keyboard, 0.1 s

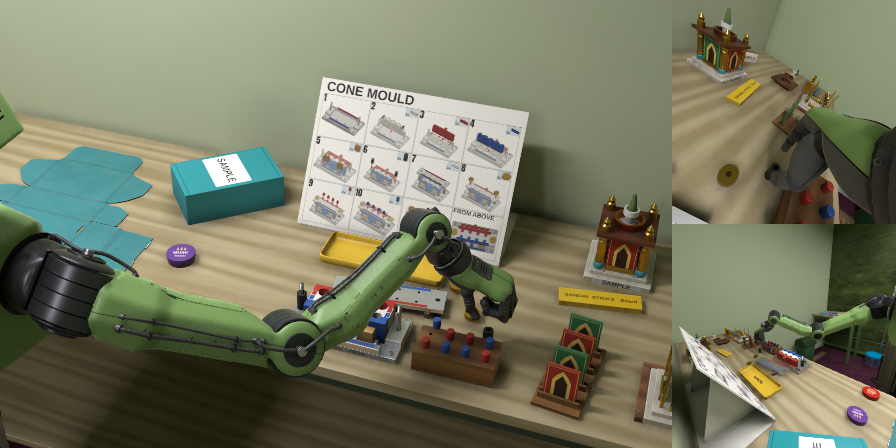R 273 1115 1320, 9 99 9, 97 -7 -23, 20, tips 15 22 124, 15 71 125, 6 43 74, -10 40 66. Base. Camera 1180, 0 57 82, 100 -1 0

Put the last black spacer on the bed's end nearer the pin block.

> f1 j1 x1
